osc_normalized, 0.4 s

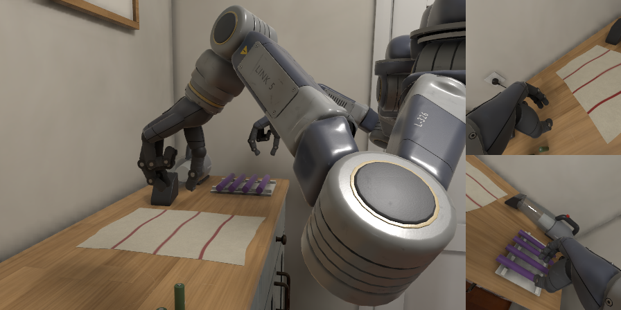R 440 -407 1007, 0 0 -100, 100 3 0, 33, tips 15 23 125, 24 70 126, 6 71 125, -10 40 66, -21 39 60. L 469 223 1047, 0 -10 -99, -100 -1 0, 29, tips 15 -25 124, 24 -68 126, 7 -69 125, -10 -40 66, -22 -39 60. Base. Camera 240 751 1178, 25 -96 -16, -97 -25 0

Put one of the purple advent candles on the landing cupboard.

[0.002, 0.002, -0.108, 0.000, 0.000, 0.000, 0.42, 0.000, 0.008, 0.000, 0.000, -0.005, 0.000, 0.000, -0.011, 0.000, 0.001, 0.002, -0.007, 0.000, 0.000, 0.000, 0.000, 0.000, 0.000, 0.000, 0.000, 0.000, 0.40, 0.000, 0.000, 0.000, 0.000, 0.000, 0.000, 0.000, 0.000, 0.000, 0.000, 0.000, 0.000, 0.000, 0.000, 0.000, 0.000, 0.000, 0.000]
